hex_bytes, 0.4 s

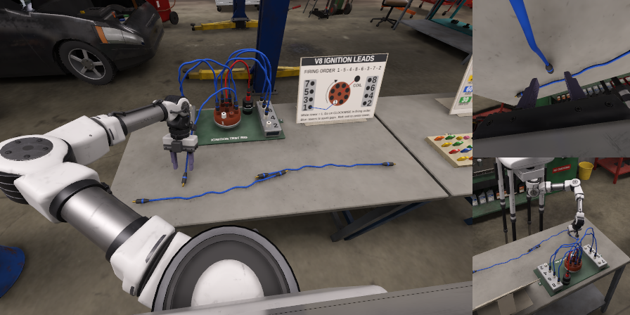R -201 543 382, -4 90 -44, 99 -1 -10, 50. Base. Head -6 52. Camera 611, 0 79 62, 100 0 0

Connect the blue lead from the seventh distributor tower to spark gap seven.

7B77ED8F181484C817BB8800800800800800
